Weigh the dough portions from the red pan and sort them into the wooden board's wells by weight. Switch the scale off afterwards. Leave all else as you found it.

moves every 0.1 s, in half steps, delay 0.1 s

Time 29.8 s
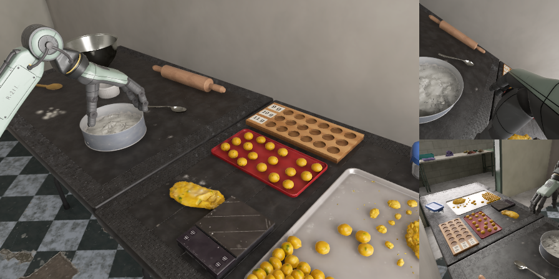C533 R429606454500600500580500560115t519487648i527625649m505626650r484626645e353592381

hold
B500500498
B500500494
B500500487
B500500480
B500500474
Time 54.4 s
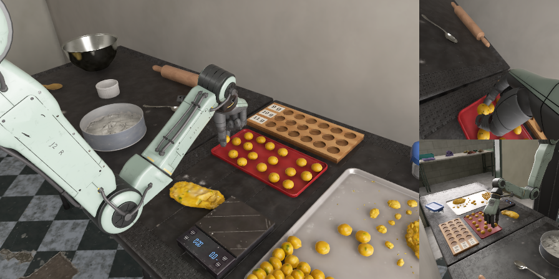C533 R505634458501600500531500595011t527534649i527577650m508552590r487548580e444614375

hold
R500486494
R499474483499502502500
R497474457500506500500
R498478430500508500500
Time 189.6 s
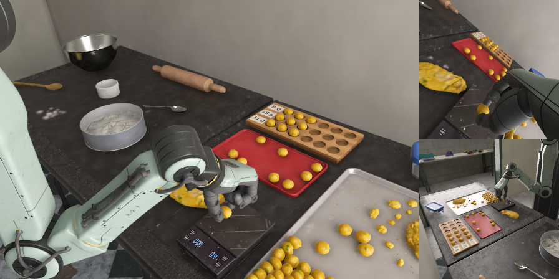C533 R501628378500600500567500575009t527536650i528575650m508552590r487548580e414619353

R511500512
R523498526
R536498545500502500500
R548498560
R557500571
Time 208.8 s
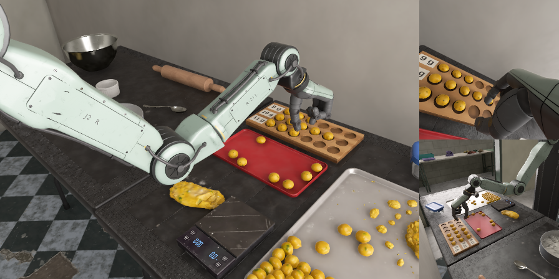C533 R556627456501600500591499542019t527529649i527583650m508552590r487548580e465602389

R418502488499538502500
R418502486497536501500
R418502486497536501500
R416502485499536502500
R413502484499536504500
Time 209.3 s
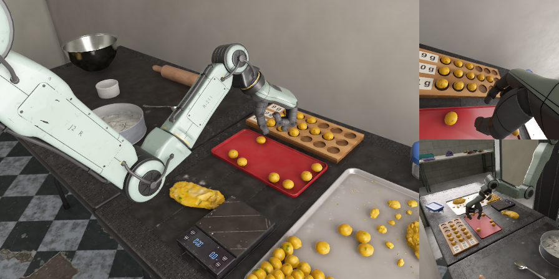C533 R534627452501600501600499508019t527529649i527583650m508552590r487548580e450609387

R408504485497538503500
R410510485497536501500
R418522486497528501500
R437530488497522501500
R464532494499514502500
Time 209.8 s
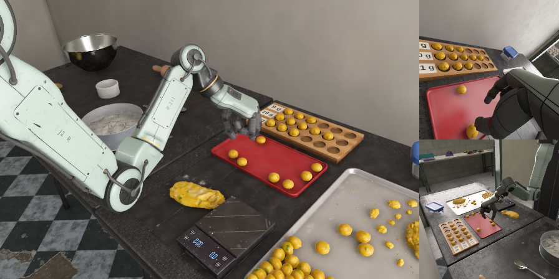C533 R511631447501600500597499477019t527529649i527583650m508552590r487548580e439613384

R485528499499508502500
R496516501
hold
R500500500
hold
R500506500
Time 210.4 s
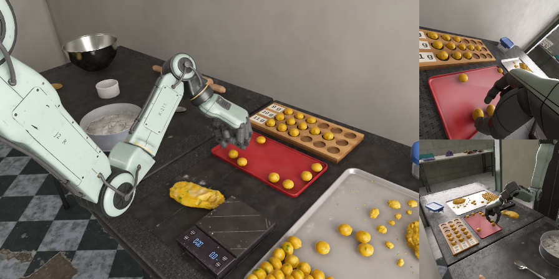C533 R507635447500600500596500472019t527529649i527583650m508552590r487548580e438613383

R499520497
R499530497
R499530497
R500524500
R500512500
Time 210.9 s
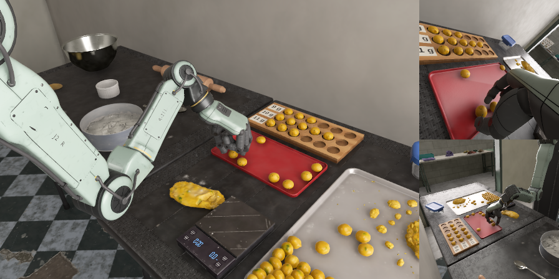C533 R507641446500600500596500472019t527529649i527583650m508552590r487548580e437614381

hold
hold
Rt500506501i500493500
hold
Rt500505500
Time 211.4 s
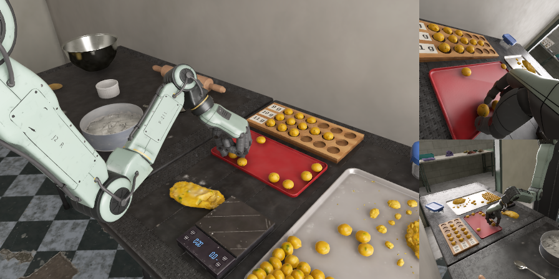C533 R507642446500600500596500472013t527533649i527578650m508552590r487548580e436614381

hold
hold
hold
hold
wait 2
R500482500
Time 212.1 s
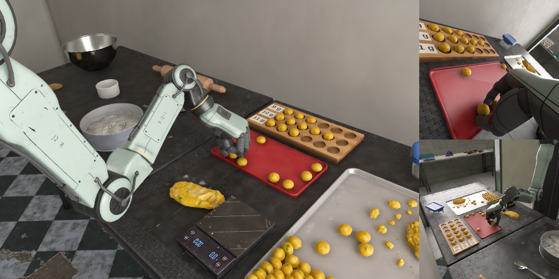C533 R507642446500600500596500472011t527535649i527577650m508552590r487548580e436614381

R500464500
R500460500
R500466500
R500480500
hold
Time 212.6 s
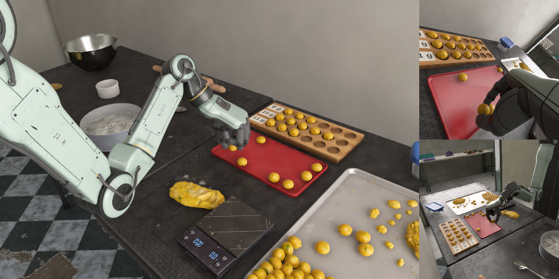C533 R507634446500600500596500472011t527535649i527577650m508552590r487548580e438613383

hold
R501486492500496500500
R499474479500488500500
R495472452500480500500
R494478429500472500500
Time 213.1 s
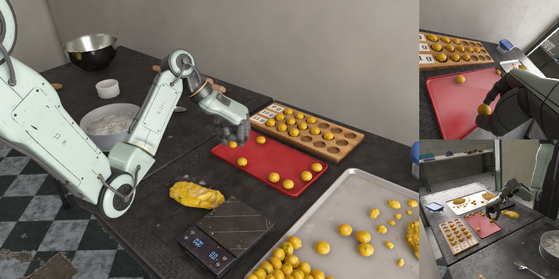C533 R507630443500600500598500478011t527535649i527577650m508552590r487548580e437615379

R494488416500466500500
R494496416500464500500
R493500420499464502500
R493500424499462502500
R493500426500462500500
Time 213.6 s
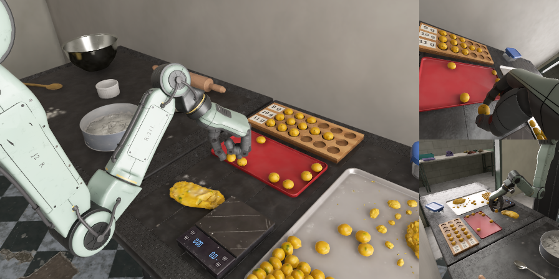C533 R505628421499600500599501512011t527535649i527577650m508552590r487548580e426619359

R492500428498464499500
R493500430498466499500
R495502431500466500500
R495502433500468500500
R494500435500468500500
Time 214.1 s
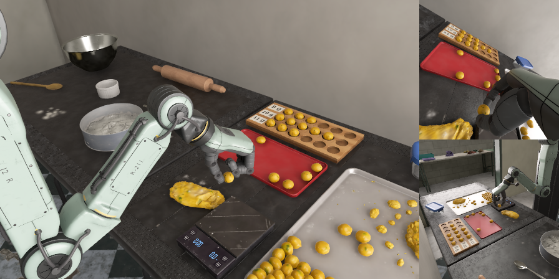C533 R503628401500600500589500545011t527535649i527577650m508552590r487548580e415619350

R494502435498470499500
R494506435498472499500
R494512435500472500500
R496524442499476502500
R497532453497480501500
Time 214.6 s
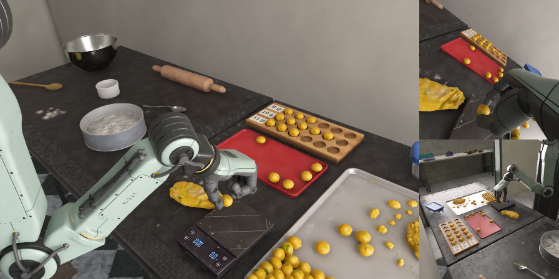C533 R502630383500600501573499568010t527535649i527577650m508552590r487548580e410619353

R499532472498486499500
R499528489498492499500
R499518497
hold
hold
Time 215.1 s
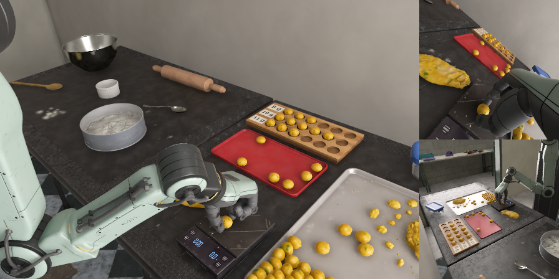C533 R501636378500600500567500575010t527535649i527577650m508552590r487548580e408619353

hold
Rt500494500i500507500
hold
hold
hold
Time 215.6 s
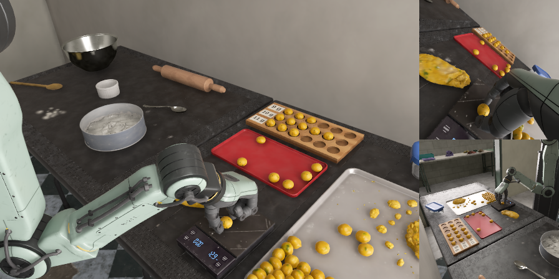C533 R501636378500600500567500574018t527530649i527583650m508552590r487548580e408619353

hold
hold
hold
hold
hold
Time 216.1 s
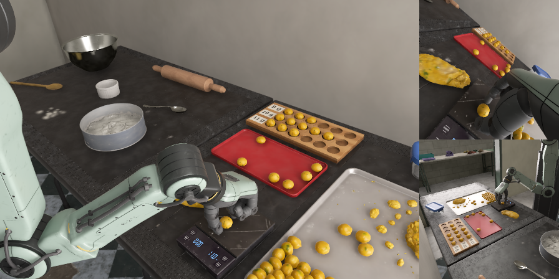C533 R501636378500600500567500574020t527529649i527583650m508552590r487548580e408619353

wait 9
Rt500508500i500491500
hold
hold
Rt500502500
hold
hold
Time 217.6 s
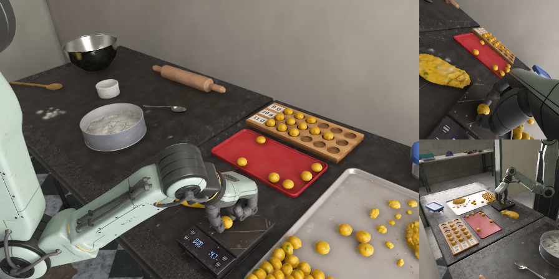C533 R501636378500600500567500574009t527536649i527575650m508552590r487548580e408619353

hold
hold
hold
R500482500
R500464500
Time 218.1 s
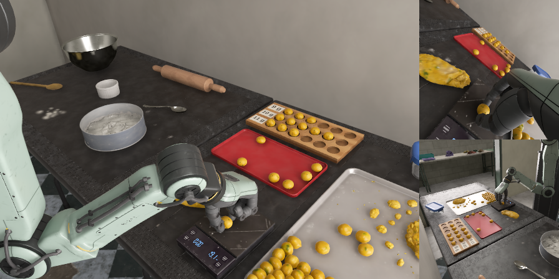C533 R501636378500600500567500574009t527536649i527575650m508552590r487548580e409619353

R500460500
R500468500
R500482500
hold
R502498501
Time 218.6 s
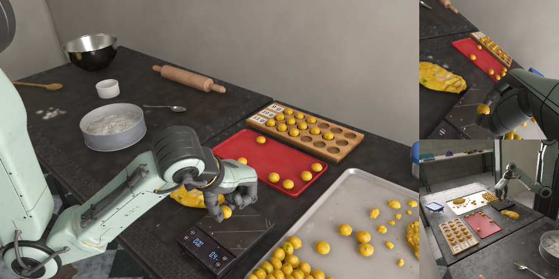C533 R501628378500600500567500574009t527536649i527575650m508552590r487548580e413619353

hold
R500500500
R503500503
R512498514
R524498531500502500500
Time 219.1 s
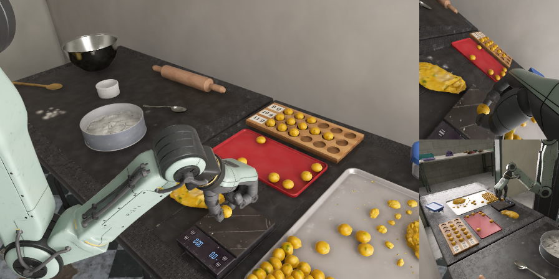C533 R502628378500600500567500574009t527536649i527575650m508552590r487548580e415619353

R536498550500506500500
R548498564500508500500
R558500574502510501500
R562500579503512499500
R564498582501514498500
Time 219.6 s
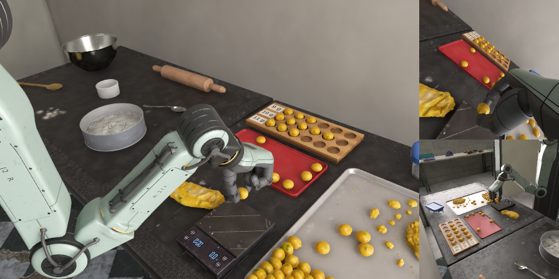C533 R514628395499600500572501570009t527536649i527575650m508552590r487548580e429619355

R561498583501514498500
R561500583501514498500
R564500582503514499500
R564498582503516499500
R564498582501516498500
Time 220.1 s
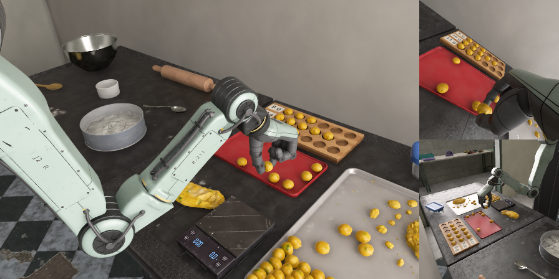C533 R532628417499600500581501559009t527536649i527575650m508552590r487548580e447615366

R562500581501514498500
R562500581501514498500
R564500582503516497500
R564500582503514497500
R562500579501512498500
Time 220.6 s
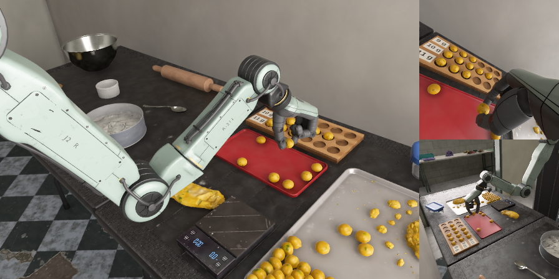C533 R549628440499600500588501547009t527536649i527575650m508552590r487548580e462606381

R559504576501512498500
R553514568501510498500
R542526552501508498500
R527538534
R514542515503504497500
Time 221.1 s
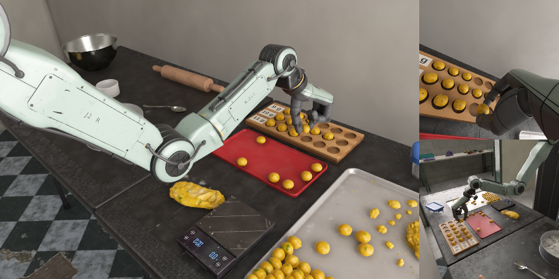C533 R563632458499600499592501539009t527536649i527575650m508552590r487548580e472596392

R505536504
R501526498
R501512498
R501502498500500500500
hold
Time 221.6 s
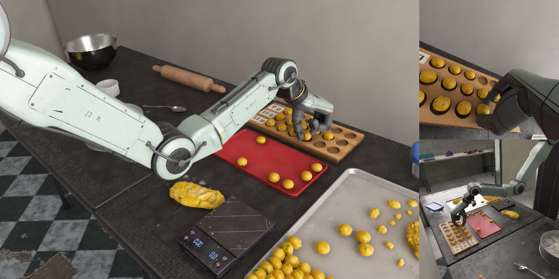C533 R564639460500600500593500538009t527536649i527575650m508552590r487548580e471597392

hold
Rt500493500i500508500
hold
Ri500507500
hold
hold
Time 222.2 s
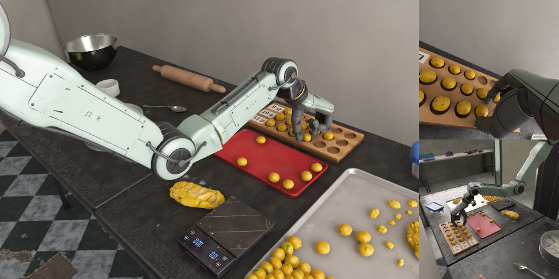C533 R564639460500600500593500538019t527529649i527583650m508552590r487548580e471597392

hold
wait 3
R500484500
R500466500500496500500
R493460502500482500500
R482464505500470500500
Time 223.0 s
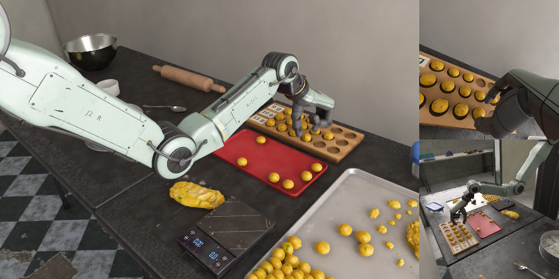C533 R563633460500600500590500543020t527529649i527583650m508552590r487548580e472597392

R475474505500464500500
R471482505500462500500
R468488506500462500500
R468494506499464502500
R471496505499464502500
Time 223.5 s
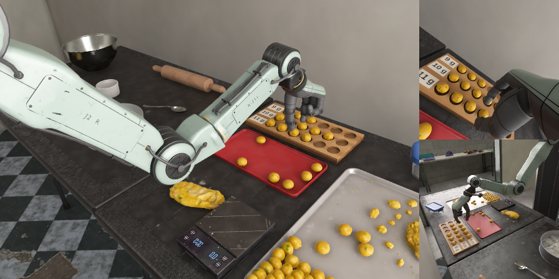C533 R555628461501600500569500572020t527529649i527583650m508552590r487548580e471598389

R473496504499462502500
R473498506499462502500
R473500506502464501500
R473500506502464501500
R473500506499464502500
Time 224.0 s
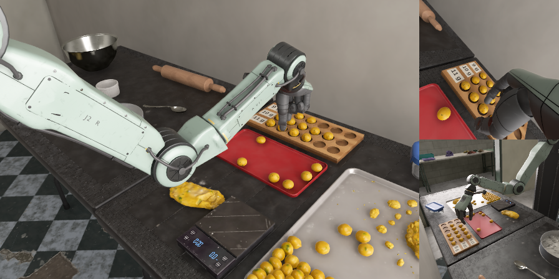C533 R548628463501600500540500592020t527529649i527583650m508552590r487548580e472598388

R475500505499464502500
R473502504499464502500
R471502505500462500500
R470502507502462501500
R470506507501464503500
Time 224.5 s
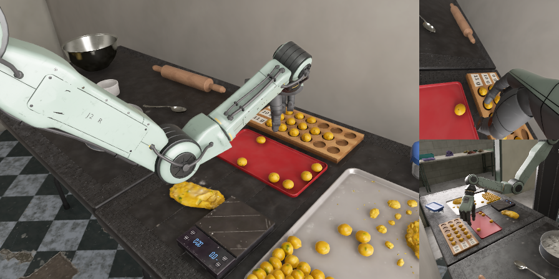C533 R540628464501600500504500600020t527529649i527583650m508552590r487548580e475596389

R471510505499464502500
R471514505500464500500
R473520506500464500500
R480526504499470502500
R489526503499478502500
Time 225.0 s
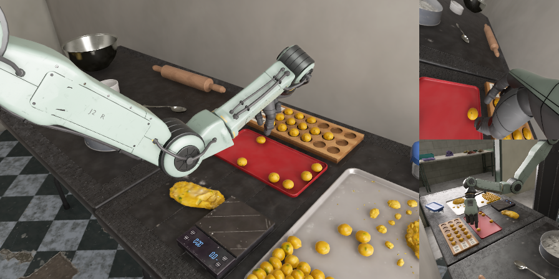C533 R533633466500600500472500596020t527529649i527583650m508552590r487548580e477594391

R494518500500488500500
R498504499500496500500
hold
hold
R499516502
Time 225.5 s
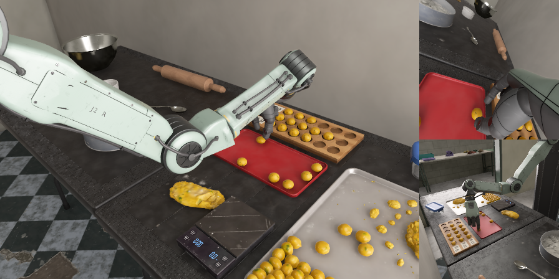C533 R532635466500600500466500594020t527529649i527583650m508552590r487548580e477593391

R499530504
R499534502
R500528500
R498516499
hold
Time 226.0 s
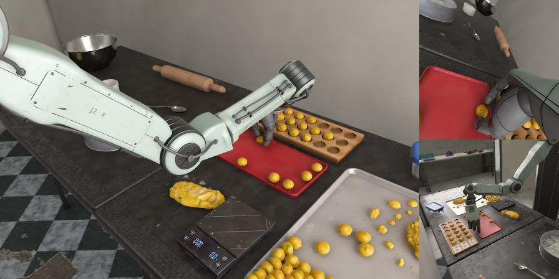C533 R532642466500600500466500594020t527529649i527583650m508552590r487548580e476594391

hold
Rt500508500i500492500
hold
Rt500506500i500490499
Ri500490498
Ri500496499
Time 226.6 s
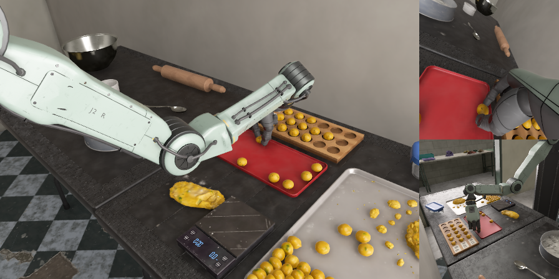C533 R532642466500600500466500594009t527535649i527574650m508552590r487548580e476594391

Ri500501500
hold
hold
hold
R500482500
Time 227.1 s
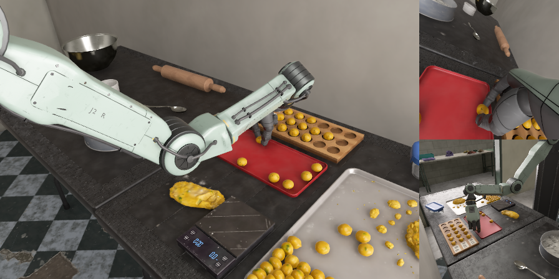C533 R532642466500600500466500594009t527535649i528574650m508552590r487548580e476594391

R500464500
R502460501
R500466500
R500480500
hold
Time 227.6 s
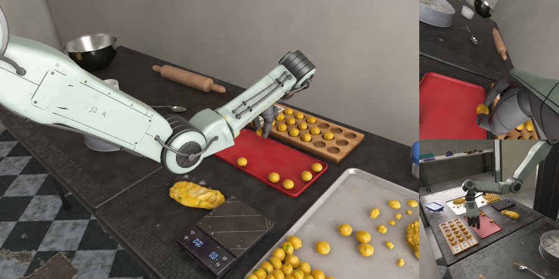C533 R532634466500600500466500594009t527536649i528574650m508552590r487548580e477593392

hold
R498486493500504500500
R494474481500508500500
R483472455500512500500
R474478431500518500500
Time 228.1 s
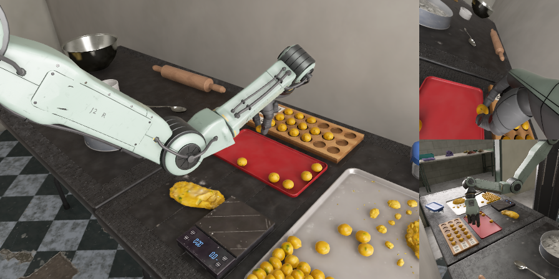C533 R531630463500600500470500595009t527536649i528574650m508552590r487548580e475597388

R471488415499526502500
R468496405499530502500
R467500403499532502500
R465502400497534501500
R467502403497536501500
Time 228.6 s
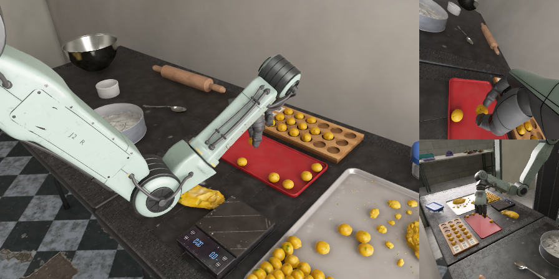C533 R522627439500600501497499600009t527536649i528574650m508552590r487548580e458610371

R468502405499536502500
R468502405497536501500
R468502405497536501500
R466502405497536501500
R467502403497536501500
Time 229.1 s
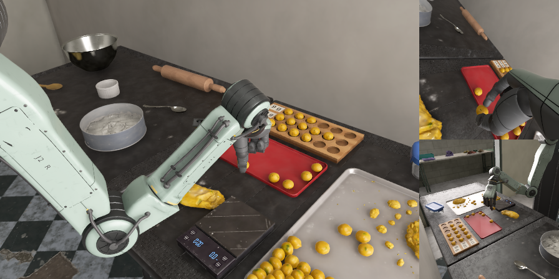C533 R513627412500600501531499595009t527536649i528574650m508552590r487548580e438618358

R467502401497536501500
R466502398497534501500
R467508407497530501500
R472516419497526501500
R479524436498520499500
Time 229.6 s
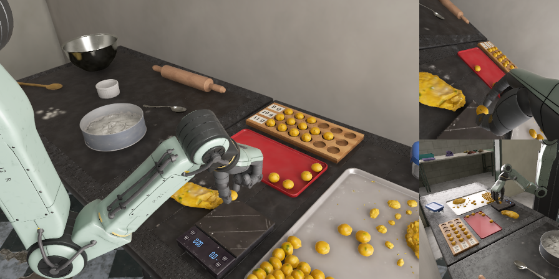C533 R504628386500600501559499581009t527536649i528574650m508552590r487548580e417619353

R486532453498514499500
R492534474497508501500
R497530491497504501500
R499518497
R501506498
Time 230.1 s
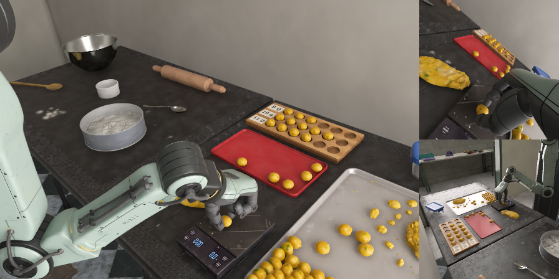C533 R501636378500600500566500575009t527536649i528574650m508552590r487548580e409619353

hold
R500500500
Rt500493500i500508500
Ri500509500
hold
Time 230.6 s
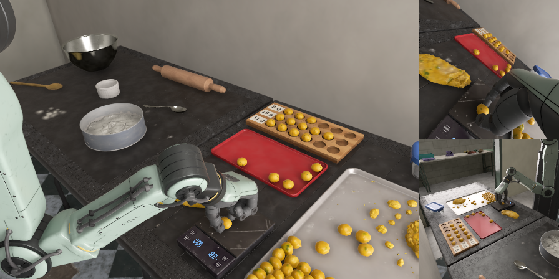C533 R501636378500600500566500575013t527533649i528578650m508552590r487548580e409619353

hold
hold
hold
hold
hold
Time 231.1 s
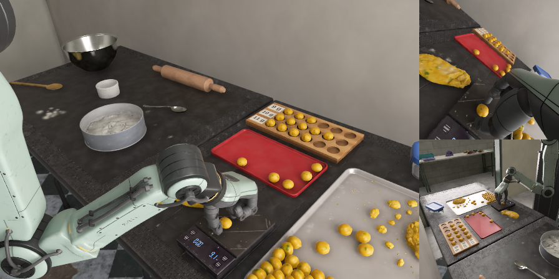C533 R501636378500600500566500575020t527529649i528583650m508552590r487548580e409619353

hold
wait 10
Rt500508500i500491500
hold
hold
hold
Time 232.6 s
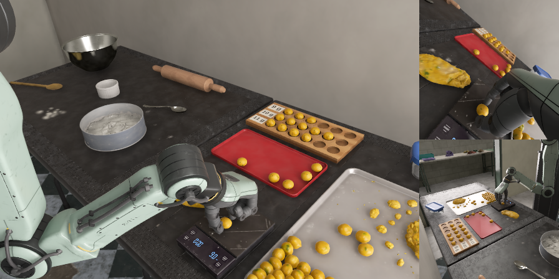C533 R501636378500600500566500575010t527535649i528576650m508552590r487548580e409619353

hold
hold
hold
hold
hold
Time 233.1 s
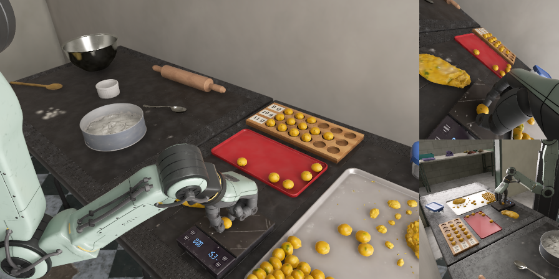C533 R501636378500600500566500575008t527536649i528575650m508552590r487548580e409619353

R500482500
R500464500
R502460501
R500466500
R500480500
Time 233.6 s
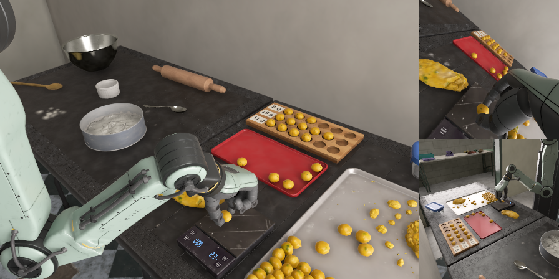C533 R501630378500600500566500575008t527536649i528575650m508552590r487548580e413619353

hold
hold
hold
R510500514500502500500
R524498531500504500500
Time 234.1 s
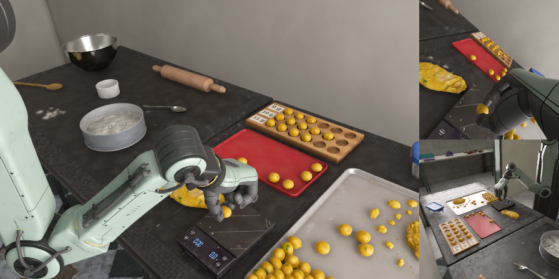C533 R501628378500600500567500575008t527536649i528575650m508552590r487548580e415619353

R541498549500506500500
R554498566500508500500
R563500577500510500500
R569500584501512498500
R570498588503512499500
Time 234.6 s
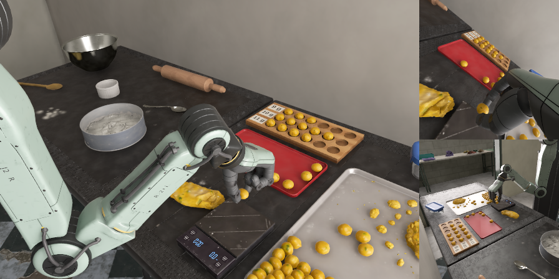C533 R515628395499600499572501570008t527536649i528575650m508552590r487548580e430619356

R570498588503514499500
R571498586501514498500
R573498587501514496500
R571500586501516496500
R571500586501516498500
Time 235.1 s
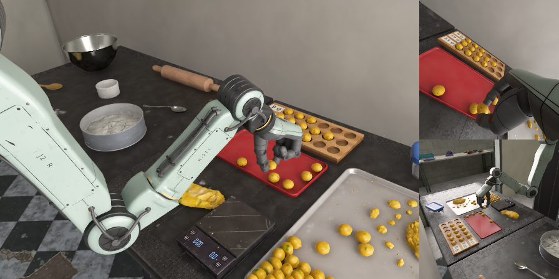C533 R535628419499600499580501559008t527536649i528575650m508552590r487548580e449614367

R571498586503516499500
R571498586503516497500
R571500586501516496500
R571500586501514498500
R569500586501514498500
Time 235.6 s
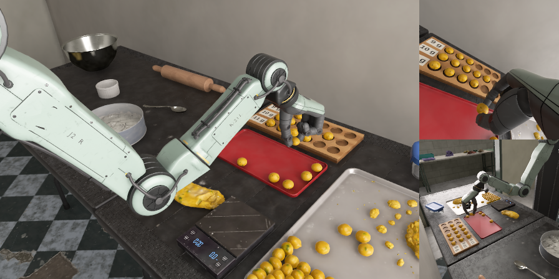C533 R554628443499600499588501547008t527536649i528575650m508552590r487548580e466603384

R567498583501514498500
R562498575503512497500
R558500567503510497500
R552502561501508496500
R546506553501508498500
